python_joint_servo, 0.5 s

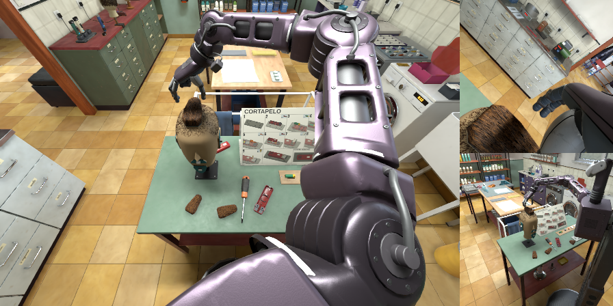R joints 113 51 -115 83 -54 54 140, 561 -206 1327, 4 -3 -100, 51 86 0, 67, tips 12 -1 104, 20 79 105, 5 79 105, -8 34 55, -18 33 49. Torso joints 936. Base. Head -35 53. Camera 113 -45 1649, 49 -34 -80, -57 -82 0
arm.servo_j([1.979, 0.891, -2.016, 1.446, -0.947, 0.934, 2.442])
arm.gripper.move(0.067)
arm.move_thumb(0.012, -0.001, 0.104)
arm.move_index(0.020, 0.079, 0.105)
arm.move_middle(0.005, 0.079, 0.105)
arm.move_ring(-0.008, 0.034, 0.055)
arm.move_little(-0.018, 0.033, 0.049)
torso.move(0.936)
base.move(0.000, 0.000, 0.000)
head.move(-0.606, 0.923)

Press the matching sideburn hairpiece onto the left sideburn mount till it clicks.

arm.servo_j([1.976, 0.918, -1.958, 1.494, -1.022, 0.916, 2.164])
arm.move_thumb(0.012, 0.000, 0.104)
arm.move_little(-0.018, 0.033, 0.050)
